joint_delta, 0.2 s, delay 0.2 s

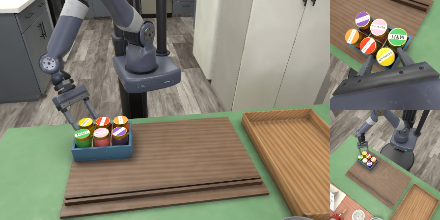R joints 60 45 94 47 51 57, 385 -314 111, 50 28 -82, 49 -87 0, 70. Torso joints 496. Base. Camera 1136 -314 662, -75 31 -58, 38 93 0

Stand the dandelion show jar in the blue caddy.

R509405483443585589500 B500500500
